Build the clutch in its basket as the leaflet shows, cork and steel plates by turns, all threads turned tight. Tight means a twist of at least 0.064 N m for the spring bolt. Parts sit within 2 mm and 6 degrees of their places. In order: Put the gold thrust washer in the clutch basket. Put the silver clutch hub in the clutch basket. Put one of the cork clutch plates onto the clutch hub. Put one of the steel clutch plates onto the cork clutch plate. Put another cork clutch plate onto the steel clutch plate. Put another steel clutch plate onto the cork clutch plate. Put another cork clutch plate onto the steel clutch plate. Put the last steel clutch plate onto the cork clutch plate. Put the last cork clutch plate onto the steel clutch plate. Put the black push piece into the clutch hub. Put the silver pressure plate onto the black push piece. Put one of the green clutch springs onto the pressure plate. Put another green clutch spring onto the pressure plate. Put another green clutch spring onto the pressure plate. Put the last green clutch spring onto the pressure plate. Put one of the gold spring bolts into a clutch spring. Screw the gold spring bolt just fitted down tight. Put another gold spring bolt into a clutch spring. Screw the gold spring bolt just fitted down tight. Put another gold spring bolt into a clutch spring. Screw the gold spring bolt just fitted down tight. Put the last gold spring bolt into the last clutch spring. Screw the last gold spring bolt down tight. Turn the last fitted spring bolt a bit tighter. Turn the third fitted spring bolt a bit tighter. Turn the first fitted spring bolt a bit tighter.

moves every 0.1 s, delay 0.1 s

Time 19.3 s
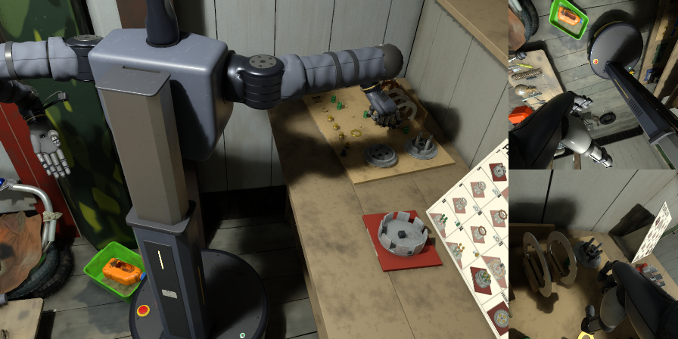C544 R607735553500600500572500430030t516516607i516579607m506544575r490541566l479539560e582646503 L355722496560509421510401496096t515512623i521394624m504394625r487393622l472396602e316634480

hold
R500500500
hold
R498500500
R488498503
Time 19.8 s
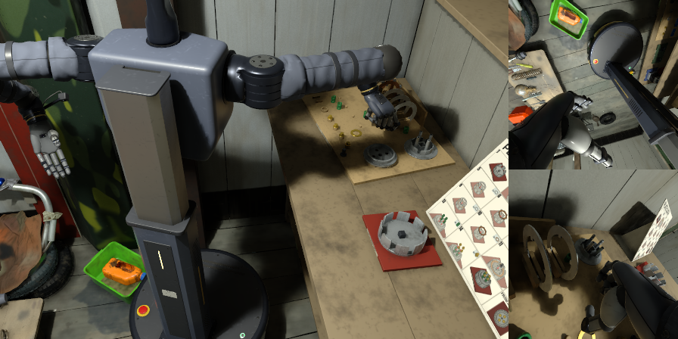C544 R606737553500600500572500430030t516516607i516579607m506544575r490541566l479539560e582646503 L355722496560509421510401496096t515512623i521394624m504394625r487393622l472396602e316634480

R476495505
R467493507e497493509
R463493508e496496511
R471501506e496501509
R484509503
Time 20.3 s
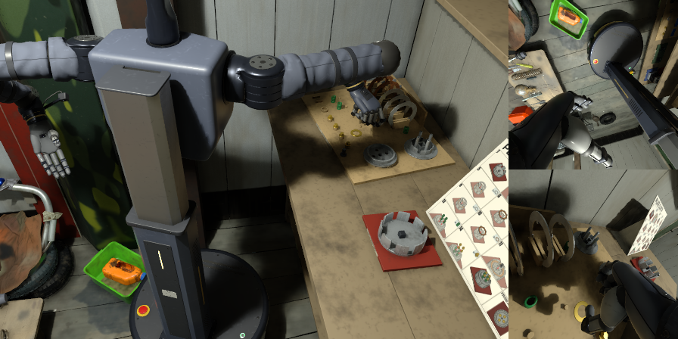C544 R592734556500600500572500430030t516516607i516579607m506544575r490541566l479539560e580645506 L355722496560509421510401496096t515512623i521394624m504394625r487393622l472396602e316634479

R494508501
hold
hold
hold
R500508500
